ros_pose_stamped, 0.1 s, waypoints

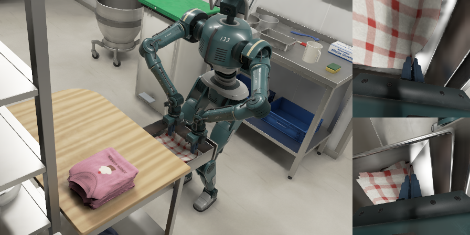R 349 18 707, 0 1 -100, -100 0 0, 3. L 351 190 708, -1 0 -100, -100 -2 1, 4. Base. Camera 1490 1016 1892, -62 -53 -58, -72 68 14
right_pose: {position: {x: 0.3491, y: 0.0180, z: 0.7073}, orientation: {x: -0.707, y: 0.708, z: 0.001, w: 0.004}}
right_gripper: {position: 0.0032}
left_pose: {position: {x: 0.3506, y: 0.1899, z: 0.7085}, orientation: {x: 0.713, y: -0.702, z: -0.001, w: 0.003}}
left_gripper: {position: 0.0038}
base: {forward: 0.0000, left: 0.0000, turn_left: 0.000}

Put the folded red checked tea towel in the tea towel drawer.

right_pose: {position: {x: 0.3469, y: 0.0180, z: 0.7073}, orientation: {x: -0.707, y: 0.708, z: 0.002, w: 0.004}}
right_gripper: {position: 0.0192}
left_pose: {position: {x: 0.3474, y: 0.1895, z: 0.7085}, orientation: {x: 0.712, y: -0.702, z: -0.002, w: 0.003}}
left_gripper: {position: 0.0208}
base: {forward: 0.0008, left: -0.0003, turn_left: 0.000}
